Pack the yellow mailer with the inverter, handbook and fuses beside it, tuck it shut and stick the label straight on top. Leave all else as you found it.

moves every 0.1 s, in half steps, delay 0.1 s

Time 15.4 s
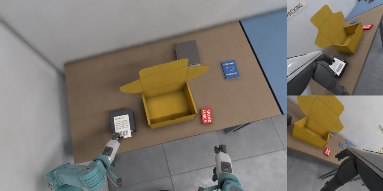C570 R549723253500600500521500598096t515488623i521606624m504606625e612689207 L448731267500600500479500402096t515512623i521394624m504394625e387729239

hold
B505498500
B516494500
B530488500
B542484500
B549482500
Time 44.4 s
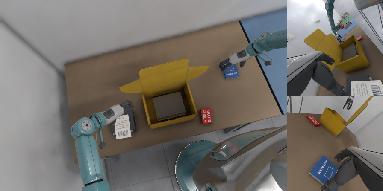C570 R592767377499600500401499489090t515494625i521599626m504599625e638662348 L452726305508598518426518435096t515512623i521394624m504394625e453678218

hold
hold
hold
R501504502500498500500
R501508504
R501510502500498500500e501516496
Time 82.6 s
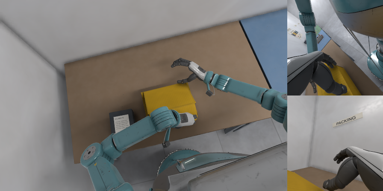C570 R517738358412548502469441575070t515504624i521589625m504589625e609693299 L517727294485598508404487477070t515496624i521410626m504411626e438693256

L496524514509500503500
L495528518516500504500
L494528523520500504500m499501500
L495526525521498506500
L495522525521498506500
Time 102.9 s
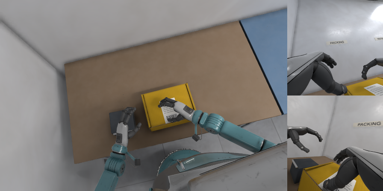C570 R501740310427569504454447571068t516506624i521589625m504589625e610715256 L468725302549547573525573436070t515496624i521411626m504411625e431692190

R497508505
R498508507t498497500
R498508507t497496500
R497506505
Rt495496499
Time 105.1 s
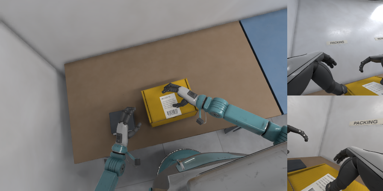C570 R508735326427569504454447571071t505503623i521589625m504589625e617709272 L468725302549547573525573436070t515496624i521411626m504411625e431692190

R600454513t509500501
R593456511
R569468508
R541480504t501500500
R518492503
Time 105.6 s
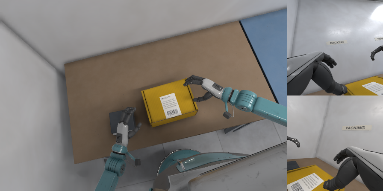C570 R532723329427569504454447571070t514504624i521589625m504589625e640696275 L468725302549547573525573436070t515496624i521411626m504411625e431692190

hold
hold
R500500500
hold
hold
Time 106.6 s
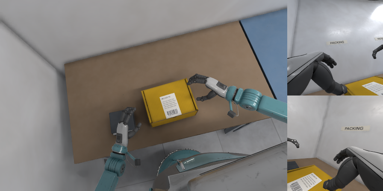C570 R534722329427569504454447571070t515504624i521589625m504589625e642694275 L468725302549547573525573436070t515496624i521411626m504411625e431692190

done
